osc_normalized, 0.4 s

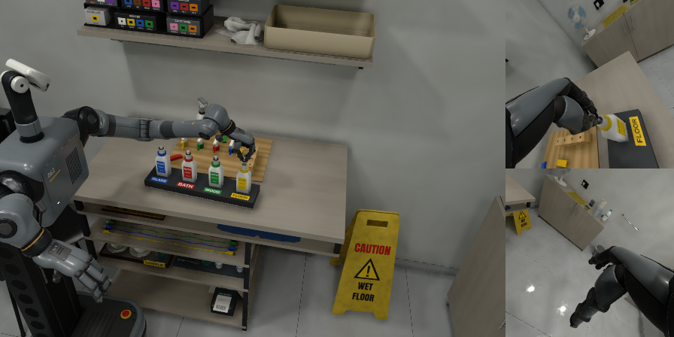R 391 -409 1210, 0 0 -100, 100 0 0, 96, tips 17 -13 122, 29 106 123, 6 107 125, -18 107 121. L 635 399 1032, 2 4 -100, -95 -31 -3, 2, tips 17 -37 123, 24 -55 125, 6 -55 125, -14 -43 56. Base. Camera 859 -987 2051, -11 79 -61, 99 16 4

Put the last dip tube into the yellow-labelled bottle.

[0.000, 0.000, 0.000, 0.000, 0.000, 0.000, -1.00, 0.000, 0.000, 0.000, 0.000, 0.000, 0.000, 0.000, 0.000, 0.000, 0.000, 0.000, 0.000, 0.001, 0.000, -0.091, 0.005, -0.002, 0.001, 1.00, 0.003, 0.006, 0.000, 0.000, 0.001, -0.006, 0.000, 0.006, -0.005, 0.000, 0.000, 0.000, 0.000, 0.000, 0.000]
